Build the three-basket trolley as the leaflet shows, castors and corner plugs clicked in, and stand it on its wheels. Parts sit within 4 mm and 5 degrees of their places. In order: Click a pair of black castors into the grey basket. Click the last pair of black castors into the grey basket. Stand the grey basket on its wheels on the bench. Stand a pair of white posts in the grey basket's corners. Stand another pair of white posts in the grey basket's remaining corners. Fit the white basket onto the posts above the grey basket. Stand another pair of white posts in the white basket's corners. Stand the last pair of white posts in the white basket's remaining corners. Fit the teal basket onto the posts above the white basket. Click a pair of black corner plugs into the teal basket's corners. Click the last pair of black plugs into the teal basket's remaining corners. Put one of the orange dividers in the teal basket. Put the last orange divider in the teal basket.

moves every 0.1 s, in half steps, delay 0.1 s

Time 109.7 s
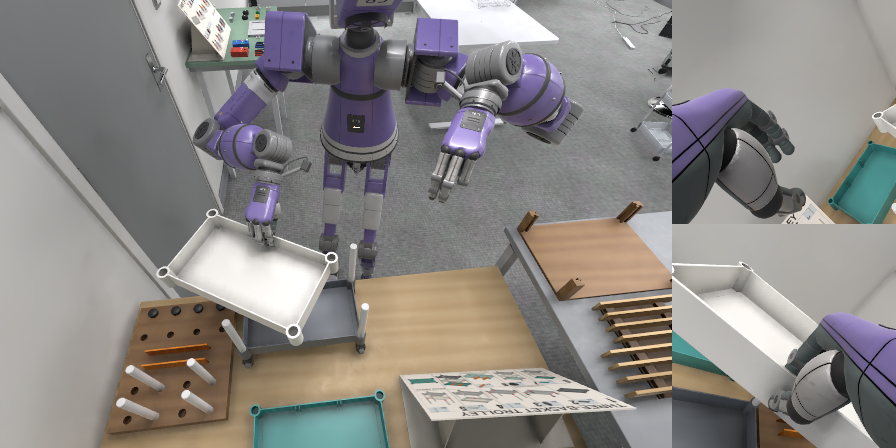C550 R456660371497597477475477406000t516540624i522553626m505551623r489548622e410645451 L543602354485594470541534585035t515478624i523428625m506428625r490460566e620605412

B507503450
B506503456
B505503462
B504502470
B503501476
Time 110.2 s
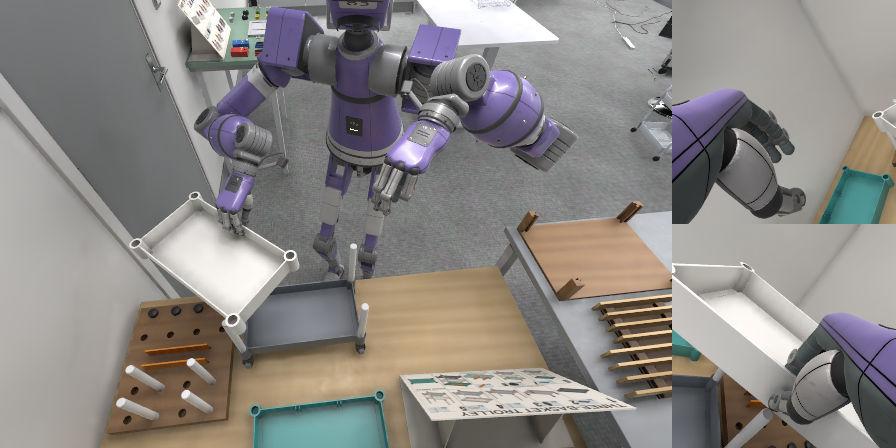C550 R438660379493597478459477412000t516540624i522553626m505551623r489548622e407645467 L521602347480594473555534576035t515478624i523428625m506428625r490460566e606605391

B502501483
B501501491
hold
hold
hold
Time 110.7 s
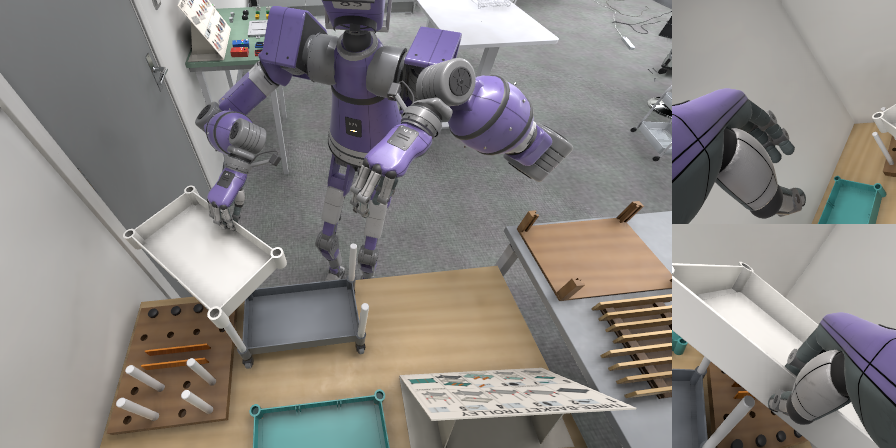C550 R433660382492597479454477414000t516540624i522553626m505551623r489548622e407645472 L514602346479594474559534573035t515478624i523428625m506428625r490460566e602606385

hold
hold
hold
R520502499498488502500 L478526491508488497500
R540508496496474503500t502538478r501493496 L455550482518476495500
R549514493496468503500 L442564478523470495500
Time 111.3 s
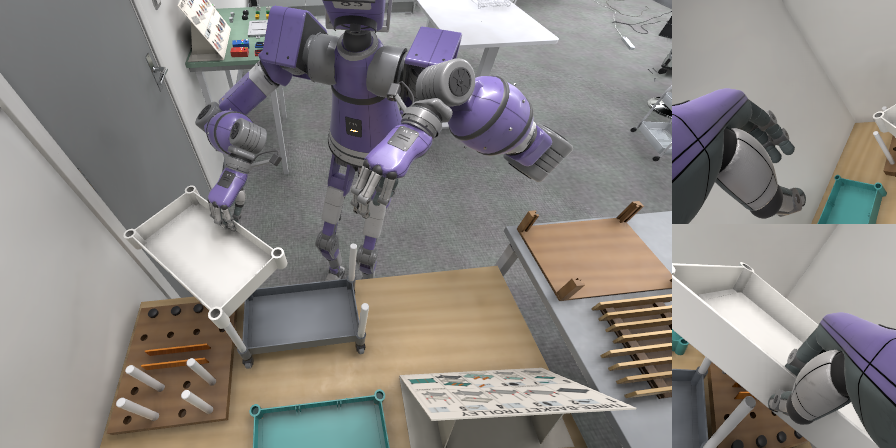C550 R435660382492597478457477413000t516540624i522553626m505551623r489547621e407645471 L513603346480595475557532576035t515479624i523428625m506428625r490460566e600606384

R547512491496468501500 L442562478521468493500
R549510493496468501500 L447564479521468493500
R550510495494468501500 L445564480521468493500
R550510495494468503500 L444564478521468493500
R548512495496468501500 L444564478519470493500
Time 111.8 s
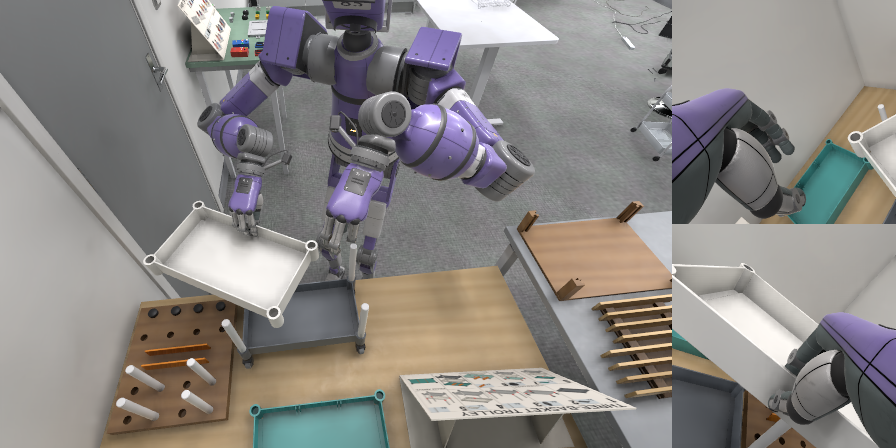C550 R448664380498597475483475405000t516540624i522553626m505551623r489548621e408647472 L499620341490599491534512593035t515479624i523428625m506428625r490460566e579610375

R549510493496468501500 L444566478521468493500
R549510493496468501500 L447566479521468495500
R549510493496468501500 L447564479521468495500e421508497
R548510493496468501500 L448564477519470493500
R548510493494468501500 L446562477519470493500
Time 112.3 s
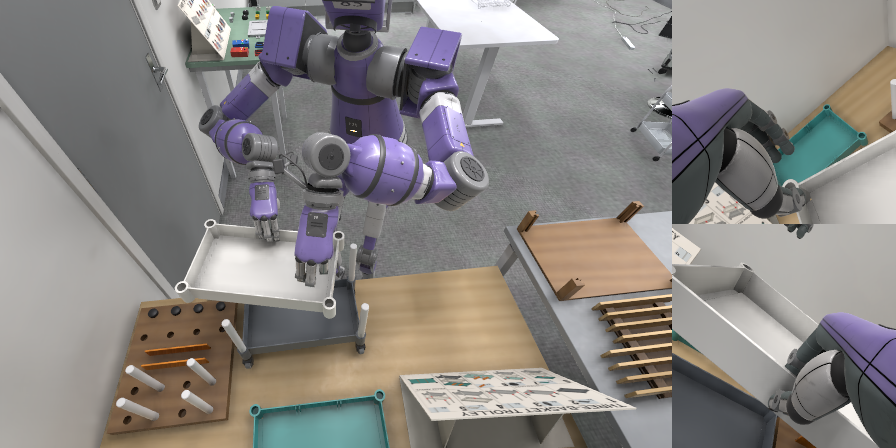C550 R461667378504596474511474404000t516540624i522553626m505551623r489548621e409647470 L485637336496600509507492599035t515479624i523428625m506428625r490460566e558614372

R546510493494470501500 L450560479520472495500
R530506496496482501500 L468538486512482498500
hold
hold
R498496502498500498500
